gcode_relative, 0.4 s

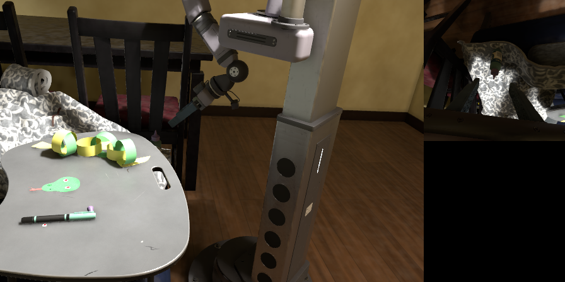R 335 90 628, 64 29 -71, -42 91 -1, 72. Camera -469 992 1108, 53 -74 -42, -79 -61 8

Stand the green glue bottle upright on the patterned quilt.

M2
